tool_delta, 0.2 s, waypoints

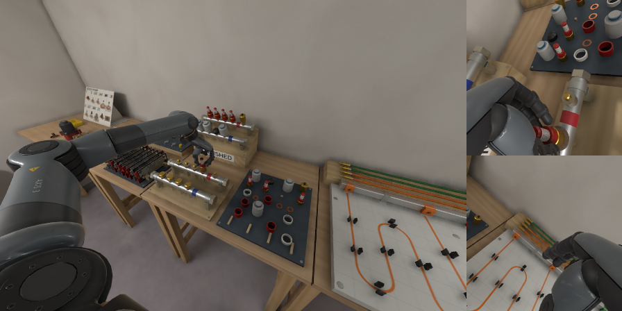R 470 176 101, 0 100 -1, 38 1 93, 96, tips 17 -13 122, 29 106 123, 6 107 125, -18 107 121. L -140 447 565, -19 98 -9, -90 -21 -37, 25, tips 17 -25 123, 25 -66 124, 6 -66 124, -14 -43 56. Base. Head 22 36. Camera 580, 0 58 81, 100 0 0

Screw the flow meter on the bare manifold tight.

R500501500499500500500 L500500500501511447501t500500500i500499500m500498500r500501505 B500500500 E498502
